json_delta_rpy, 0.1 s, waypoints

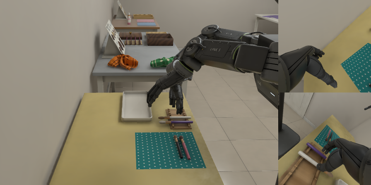R 415 -222 69, 0 1 -100, 2 100 1, 40, tips 12 13 105, 20 66 106, 6 65 105, -8 34 55, -18 33 50. L 526 123 270, 0 0 -100, -100 0 0, 81, tips 13 10 103, 18 -89 104, 3 -89 105, -11 -90 102, -24 -88 86. Base. Camera 635 969 663, -3 -92 -39, -100 3 1

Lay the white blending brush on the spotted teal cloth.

{"right": {"position": {"x": -0.6, "y": -10.9, "z": -19.5}, "rotation": {"roll": -0.1, "pitch": 0.1, "yaw": 1.2}, "thumb": {"thumb_x": 0.1, "thumb_y": 0.1, "thumb_z": 0.0}, "middle": {"middle_x": 0.0, "middle_y": 0.1, "middle_z": 0.0}, "ring": {"ring_x": -0.1, "ring_y": 0.1, "ring_z": -1.1}, "little": {"little_x": 0.1, "little_y": -0.1, "little_z": 0.0}}, "left": {"position": {"x": 0.0, "y": 0.1, "z": 0.3}}, "base": {"forward": 0.6, "left": 0.9, "turn_left": 0.0}}
